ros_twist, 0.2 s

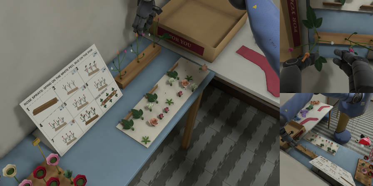R 284 -1194 178, 5 -4 -100, 84 54 2, 43, tips 0 -33 176, 15 33 178, -15 32 178. Base. Camera 730 -60 1183, -22 -58 -78, -94 35 0

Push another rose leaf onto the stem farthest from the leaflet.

twist: {linear: {x: 0.009, y: -0.003, z: -0.001}, angular: {x: 0.00, y: 0.00, z: 0.00}}
gripper: {position: 0.044}
thumb: {thumb_x: 0.000, thumb_y: 0.000, thumb_z: 0.000}
index: {index_x: 0.000, index_y: 0.000, index_z: 0.000}
middle: {middle_x: 0.000, middle_y: 0.000, middle_z: 0.000}
cmd_vel: {linear: {x: 0.000, y: 0.000}, angular: {z: 0.00}}
